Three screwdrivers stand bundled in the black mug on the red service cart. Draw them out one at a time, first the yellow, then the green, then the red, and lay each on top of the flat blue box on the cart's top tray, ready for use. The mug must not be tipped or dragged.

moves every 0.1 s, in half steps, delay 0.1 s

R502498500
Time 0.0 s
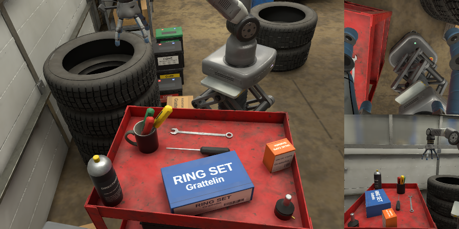C542 R455611489501600500568499573126t500427623i572500623m500572623r428500623e517574507

Ri502500499r498500499
Ri509500496r491500496
Ri512500494r488500494
Ri520500487r480500487
hold
Ri511500492r489500492
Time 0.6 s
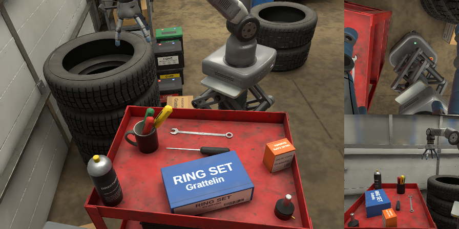C542 R455611489501600500568499573126t500427623i585500617m500572623r415500617e517574507

Ri506500496r494500496
hold
Rt500501500m500499500
R505502495496502501500t500512500m500488500
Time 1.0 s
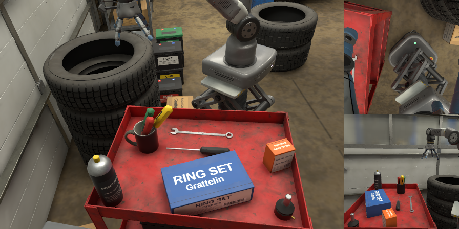C542 R455611489501600500568499573126t500427623i595500609m500572623r405500609e517574507

R511506485492504502500
R520514469482506504500t500511499m500490499
R531522452472508504500t500507499m500490499
R544530439464512504500t500506500m500489500
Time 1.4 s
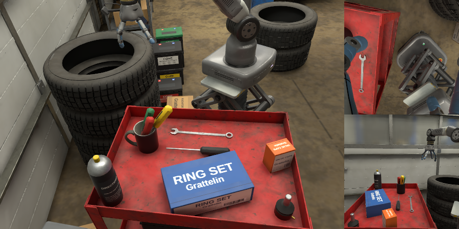C542 R458614484499600491570507571105t500441623i595500610m500559623r405500610e522570508

R553538425456514505500t500505500m500488500
R558542416450516507500t500505500m500488500
R559544412448516507500t500507500m500488500
R561546411448516507500t500508500m500488500
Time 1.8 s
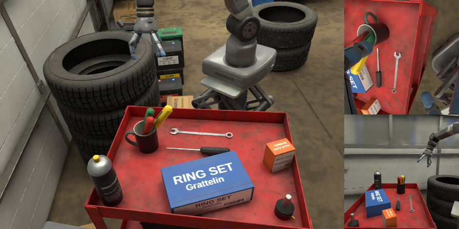C542 R469623466492591459577532556084t500448623i595500610m500545623r405500610e536562511

R561546411448518507500t500508500m500488500
R554544419452516506500t500508500m500489500
R544540427458514505500t500510500m500495500
R535536433464512506500t500512500m500496500
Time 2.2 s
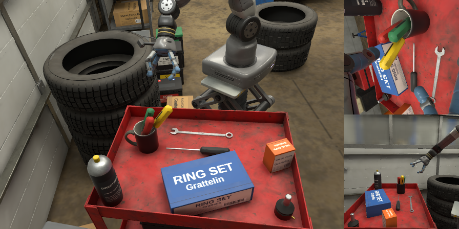C542 R481632447481570432580551531061t500458623i595500610m500532623r405500610e545559512

R530534440470510504500t500512500
R522530448478508503500t500505499i501500499m500488497r499500499
R510520461486504503500t500504500m500499500
R503512477492502502500t500507498m500490497
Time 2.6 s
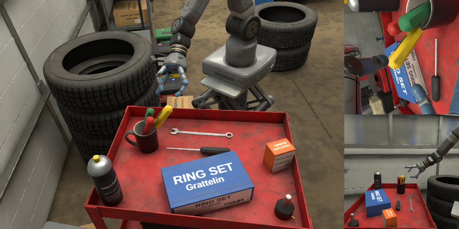C542 R486640434474555421580558514041t500470623i594500610m500525622r406500610e542560507

R500506490t500501500i502500498m500504501r498500498
hold
hold
Rt500499501i503500497r497500497
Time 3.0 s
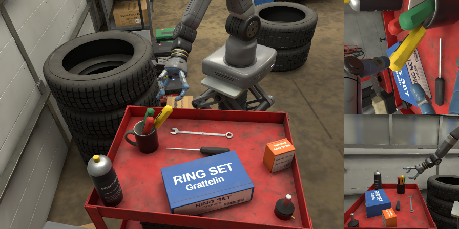C542 R486641433473554420580559513042t500472622i594500610m500527623r406500610e541561505

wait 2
R500496498
Rr498500498
R500496500
hold
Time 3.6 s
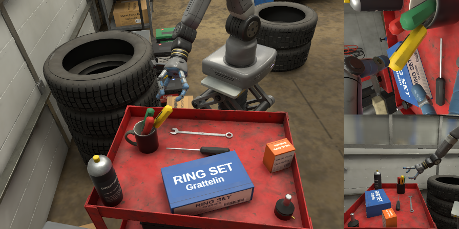C542 R486640433473554420580559513044t500471623i594500610m500528623r406500611e541561506

Rr497500497
hold
R499502494
R495508487
R489516476
R485522466
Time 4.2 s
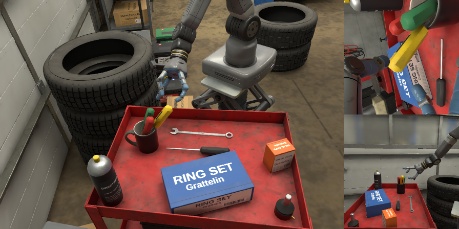C542 R486641432473554420580559513044t500471623i594500610m500528623r406500610e540561504

R486524462
R486522464t500502500i502500498m500499500r498500498
R490516473t500503499m500496499
R494510483t500507498i499500500m500490497r500500499
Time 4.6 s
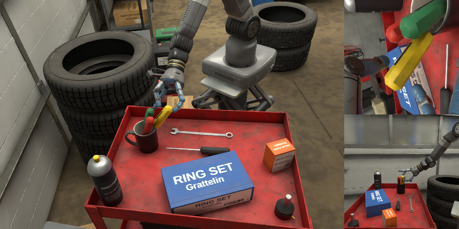C542 R482646424473554420580558513043t500472623i594500610m500528623r406500611e535565498

R498504492t500503499i502500498m500497499r498500498
Rt500499501i503500497m500502501r497500497
Ri503500497r497500497
Rt500499501i504500497m500502502r496500496
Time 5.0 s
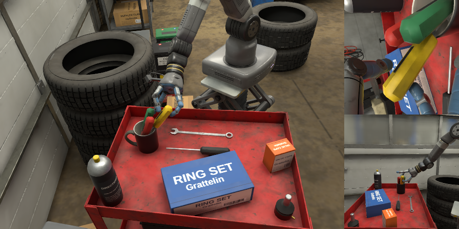C542 R482648421473554420580559513034t500476622i593500612m500523622r408500612e533567496

Rt500512500m500489501
hold
Rt500504498m500493497r496500497
Rt500511494i499500500m500482491r498500498
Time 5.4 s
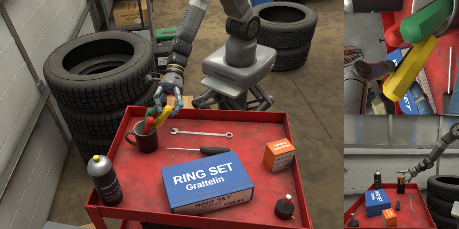C542 R482648422473554420580559513024t500482624i594500610m500519624r408500612e533567496

R500500500t500517490i496500503m500475485r502500502
Rt500521488i495500504m500471482r505500504
Rt500522486i496500503m500470479r505500504
Rt500522486i497500502m500469478r505500504
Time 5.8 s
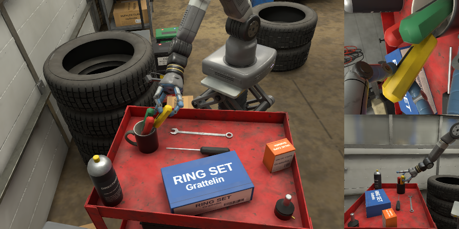C542 R481648421473554420580559513020t500484622i588500615m500517622r409500613e533567496

Rr506500504
hold
hold
R502494502500498502500i502500499r504500502
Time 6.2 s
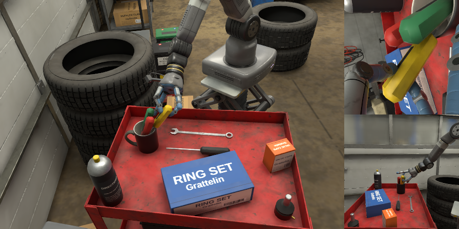C542 R481648421473554420580559513020t500484622i583500619m500517622r415500617e533567496

R506488501
R515478501r504500502
R523466501r504500502
R533452501
